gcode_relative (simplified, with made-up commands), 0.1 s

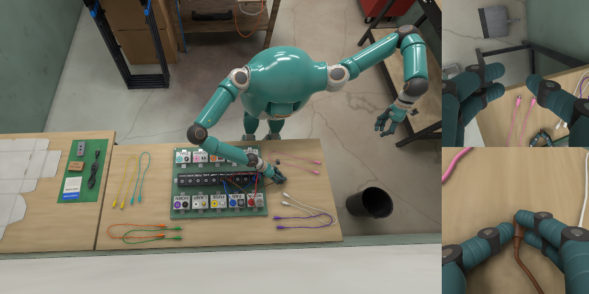R 468 1 836, 26 77 -58, 90 2 44, 4, tips 0 -10 142, 12 8 147, -12 16 146. L 318 431 1064, 33 -1 -94, 93 -16 33, 21, tips 0 19 146, 12 -18 147, -12 -18 147. Base. Camera 730 -334 1951, -38 1 -93, 4 100 -1

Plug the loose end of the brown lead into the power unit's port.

T1 G91 G1 X0.2 Y0.1 Z2.8 A0.0 B0.0 C0.0 S0.0
T1 M100 (thumb) 0.0 4.8 -2.5
T1 M100 (index) 0.0 -3.4 -1.9
T1 M100 (middle) 0.0 -3.7 -1.9
T2 G91 G1 X0.0 Y0.0 Z0.0 A0.0 B0.0 C0.0 S20.6
